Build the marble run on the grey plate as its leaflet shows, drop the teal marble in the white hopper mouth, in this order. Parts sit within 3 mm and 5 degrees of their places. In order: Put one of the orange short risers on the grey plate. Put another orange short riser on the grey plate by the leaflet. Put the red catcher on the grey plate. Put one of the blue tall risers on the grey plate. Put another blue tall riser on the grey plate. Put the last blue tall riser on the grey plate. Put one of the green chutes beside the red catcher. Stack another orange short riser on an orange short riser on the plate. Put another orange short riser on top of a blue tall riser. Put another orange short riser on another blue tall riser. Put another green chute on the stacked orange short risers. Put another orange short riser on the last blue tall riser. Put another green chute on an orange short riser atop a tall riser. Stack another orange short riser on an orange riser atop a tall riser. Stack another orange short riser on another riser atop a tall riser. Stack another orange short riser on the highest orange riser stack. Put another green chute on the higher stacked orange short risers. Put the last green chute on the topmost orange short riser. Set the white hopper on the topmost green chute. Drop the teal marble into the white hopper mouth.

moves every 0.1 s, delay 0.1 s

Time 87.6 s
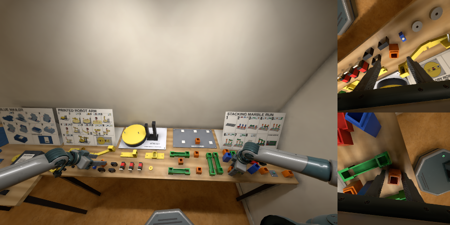C543 R605703321500600500448500414045e657593268 L389688333520591537413500549077e339586243

R500499499500500500469
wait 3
R500487499
R500473499
R500453500
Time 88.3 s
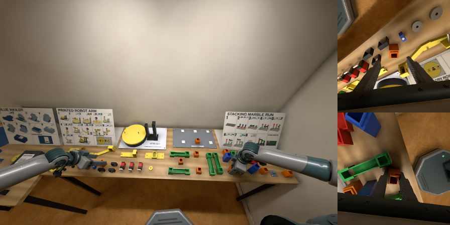C543 R605703321500600500448500414031e657593268 L389688333520591537413500549077e339586243

R498439502500499500500
R489431510500496500500
R478433520500493500500
R464449534499488500500
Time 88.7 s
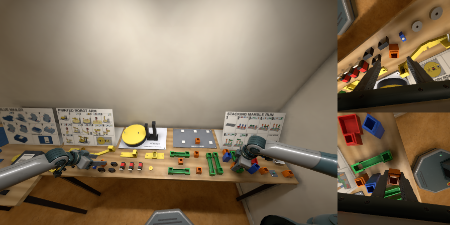C543 R605687322500600500449500414031e660585267 L389688333520591537413500549077e339586243

R454468547499484500500
R452489558499481500500
R456503566500480500500e458534561
R469514571501480500500
